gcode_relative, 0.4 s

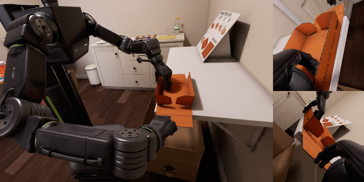R 494 -401 824, 32 28 -91, 38 84 39, 42, tips 13 12 104, 20 67 105, 6 67 105, -8 34 56, -17 33 50. L 521 -106 834, -1 2 -100, -56 83 2, 53, tips 13 -7 104, 19 -72 105, 5 -72 105, -8 -34 56, -17 -33 50. Base. Camera 462 -683 1169, -11 85 -52, 99 5 -13

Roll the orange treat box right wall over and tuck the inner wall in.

T1 G91 G1 X-5.5 Y-0.9 Z-43.4 A4.9 B-2.5 C-1.1 S41.9
T2 G91 G1 X0.0 Y0.0 Z0.0 A0.0 B0.0 C0.0 S60.2
T2 M100 (index) 0.9 0.3 0.8
